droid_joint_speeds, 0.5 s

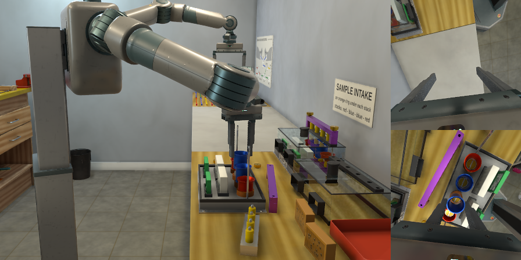R joints 54 60 -68 123 69 -91 -22, 476 -320 122, 1 0 -100, -99 15 -1, 55. L joints 111 28 -123 66 116 -78 93, 750 275 327, 0 0 -100, -89 46 0, 128. Torso joints 864. Base. Camera -164 -1388 483, 39 89 -22, 92 -40 0

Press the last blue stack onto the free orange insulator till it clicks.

[-0.07, -0.02, -0.03, -0.06, -0.08, 0.07, -0.03, 0.65, 0.00, 0.00, 0.00, 0.00, 0.00, 0.00, 0.00, 0.00, 0.000, 0.000, 0.000, 0.000]
